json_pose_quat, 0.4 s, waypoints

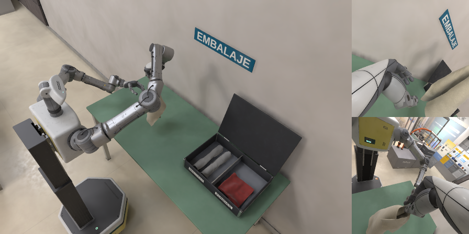R 663 -72 506, 4 -5 -100, -55 83 -6, 0, tips 17 41 135, 26 53 135, 6 53 136, -11 51 132. L 696 141 233, -11 -97 -21, -99 11 0, 40, tips 14 -23 134, 25 -79 136, 7 -79 135, -12 -79 131. Base. Camera -143 -1110 1603, 47 47 -75, 72 -69 2
{"right": {"position": [0.663, -0.072, 0.506], "rotation": [0.013, -0.287, 0.958, -0.029], "gripper": 0.000, "thumb": [0.017, 0.041, 0.135], "index": [0.026, 0.053, 0.135], "middle": [0.006, 0.053, 0.136], "ring": [-0.011, 0.051, 0.132]}, "left": {"position": [0.696, 0.141, 0.233], "rotation": [0.467, 0.520, -0.580, 0.418], "gripper": 0.040, "thumb": [0.014, -0.023, 0.134], "index": [0.025, -0.079, 0.136], "middle": [0.007, -0.079, 0.135], "ring": [-0.012, -0.079, 0.131]}, "base": [0.000, 0.000, 0.000]}

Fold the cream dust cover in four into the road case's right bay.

{"right": {"position": [0.654, -0.071, 0.508], "rotation": [0.014, -0.380, 0.924, -0.041], "thumb": [0.021, 0.073, 0.121], "index": [0.021, 0.036, 0.128], "middle": [0.005, 0.043, 0.131]}, "left": {"position": [0.701, 0.141, 0.231], "rotation": [0.483, 0.499, -0.597, 0.402]}, "base": [0.000, 0.000, -0.001]}
